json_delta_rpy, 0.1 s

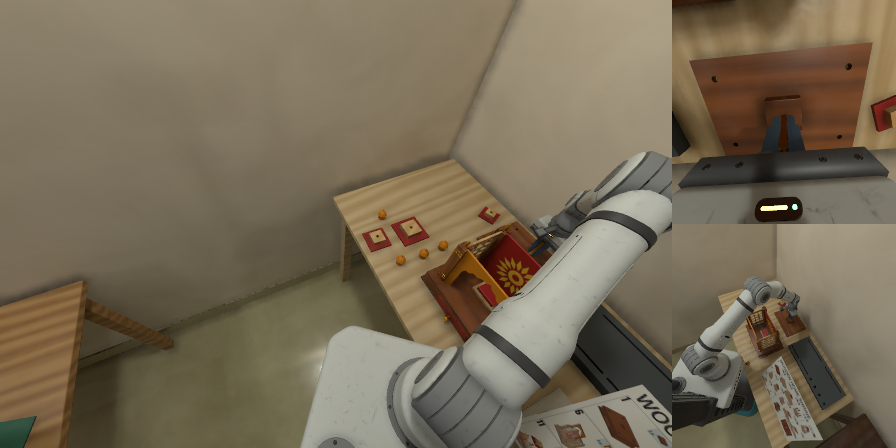R 596 -351 64, 0 0 -100, 79 62 0, 8. Base. Camera -5 169 819, 57 15 -81, 26 -97 0

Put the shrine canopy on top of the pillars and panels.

{"arm": {"position": {"x": -0.3, "y": 0.4, "z": 1.5}, "grip": 0.00}}
